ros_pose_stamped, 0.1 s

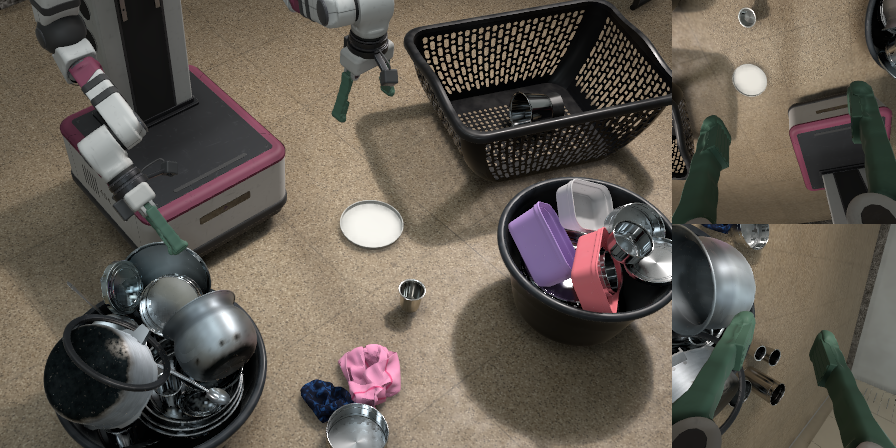R 447 -254 444, 77 15 -62, 63 -19 75, 50. L 512 124 625, 0 0 -100, 0 -100 0, 100. Camera 1392 -716 1662, -49 44 -75, 64 77 3
right_pose: {position: {x: 0.4470, y: -0.2544, z: 0.4437}, orientation: {x: 0.673, y: 0.596, z: 0.378, w: 0.222}}
right_gripper: {position: 0.0497}
left_pose: {position: {x: 0.5122, y: 0.1236, z: 0.6245}, orientation: {x: -1.000, y: 0.000, z: 0.000, w: 0.000}}
left_gripper: {position: 0.1000}

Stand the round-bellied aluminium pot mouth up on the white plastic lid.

right_pose: {position: {x: 0.4471, y: -0.2544, z: 0.4246}, orientation: {x: 0.674, y: 0.596, z: 0.377, w: 0.221}}
left_pose: {position: {x: 0.5123, y: 0.1236, z: 0.6054}, orientation: {x: -1.000, y: 0.000, z: 0.000, w: 0.000}}
